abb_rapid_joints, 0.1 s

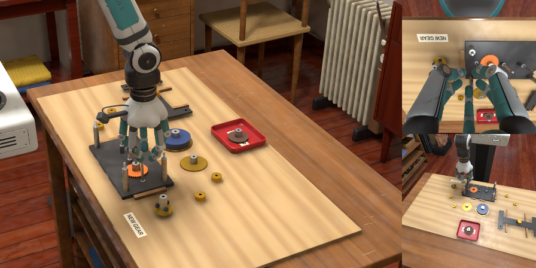R joints 5 24 134 0 21 -41, 425 -29 882, 0 0 -100, 81 58 0, 29, tips 0 -22 146, 21 -7 147, 13 18 147, -14 19 147, -21 -7 146. Torso joints 724. Base. Camera -70 -1248 1748, 39 75 -53, 89 -46 1
MoveAbsJ [4.7,24.4,134.3,0.2,21.3,-40.6], vmax, fine, tool0;
g_MoveTo 29.2;
Set_thumb [0.0,-22.3,146.2];
Set_index [21.2,-7.0,146.6];
Set_middle [13.1,18.3,146.6];
Set_ring [-13.5,18.7,147.0];
Set_little [-21.0,-7.1,146.3];
Set_torso [724.2];
Set_base [0.0,0.0,0.0];

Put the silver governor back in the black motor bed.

MoveAbsJ [12.5,26.2,132.8,-0.6,21.0,-47.6], vmax, fine, tool0;
Set_thumb [0.0,-22.0,145.9];
Set_index [21.1,-7.1,146.7];
Set_middle [13.5,18.8,146.7];
Set_ring [-13.5,18.5,147.0];
Set_little [-21.5,-7.3,146.4];
Set_base [-0.1,-0.1,0.0];
